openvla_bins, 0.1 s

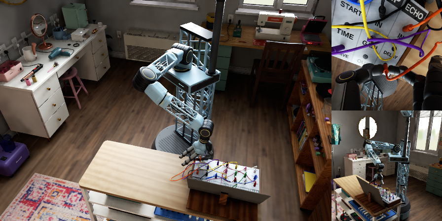R 223 323 1722, -6 78 62, -99 5 -16, 6, tips 0 -18 157, 30 117 164, 0 12 159, -30 122 160. Base. Camera 1410, 0 -77 -63

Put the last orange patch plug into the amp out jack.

128 128 128 128 128 128 0 128 128 128 128 126 130 128 128 128 128 125 130 128 128 128
